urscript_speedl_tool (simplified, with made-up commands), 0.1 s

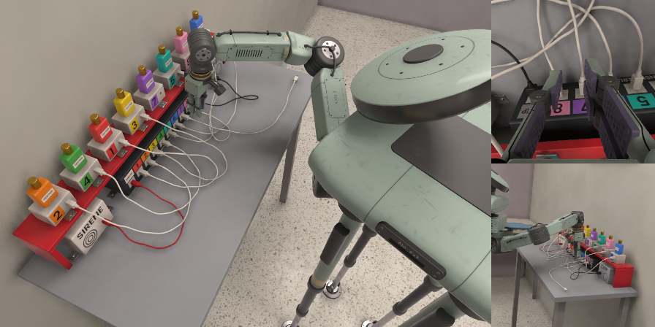R -154 800 829, -14 99 8, -52 0 -86, 25. Base. Camera 894, 0 80 60, 100 0 0

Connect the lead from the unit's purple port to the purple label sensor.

speedl(in_tool([0.005, -0.178, -0.144, 0.10, 0.03, 0.69]), a=5)
rq_move(202)
set_base([0.000, 0.000, 0.00])
